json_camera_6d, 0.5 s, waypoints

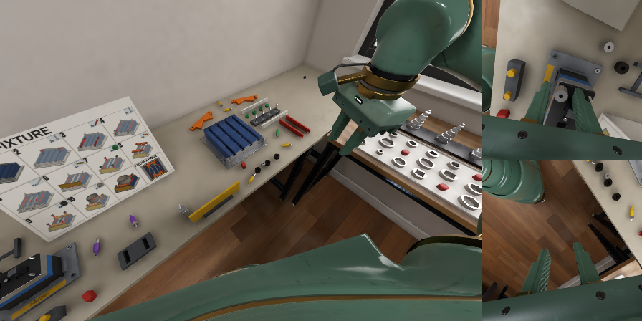R 217 -39 351, 0 60 80, -22 -78 59, 34. L -566 308 335, 1 61 79, -70 -56 44, 32. Base. Camera 552, 0 -61 -80
{"right": {"position": [0.217, -0.039, 0.351], "rotation": [-0.975, 0.179, -0.131, -0.222, -0.777, 0.589], "gripper": 0.034}, "left": {"position": [-0.566, 0.308, 0.335], "rotation": [-0.711, 0.558, -0.427, -0.703, -0.560, 0.438], "gripper": 0.032}, "base": [0.000, 0.000, 0.000]}

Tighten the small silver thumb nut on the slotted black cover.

{"right": {"position": [0.217, -0.040, 0.351], "rotation": [-0.975, 0.180, -0.130, -0.222, -0.777, 0.589], "gripper": 0.034}, "left": {"position": [-0.566, 0.308, 0.335], "rotation": [0.233, 0.767, -0.598, -0.973, 0.189, -0.136], "gripper": 0.023}, "base": [0.000, 0.000, 0.000]}
